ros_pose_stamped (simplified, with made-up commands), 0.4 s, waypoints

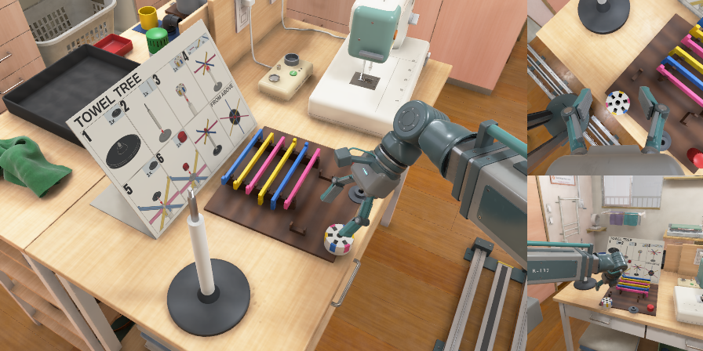R 501 -194 117, 37 44 -82, 74 -68 -3, 76. Camera 360 331 808, 33 -58 -74, -87 -50 0
pose: {position: {x: 0.5013, y: -0.1941, z: 0.1165}, orientation: {x: -0.874, y: -0.379, z: -0.271, w: 0.135}}
gripper: {position: 0.0756}

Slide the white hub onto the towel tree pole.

pose: {position: {x: 0.4907, y: -0.2097, z: 0.0702}, orientation: {x: -0.859, y: -0.397, z: -0.293, w: 0.138}}
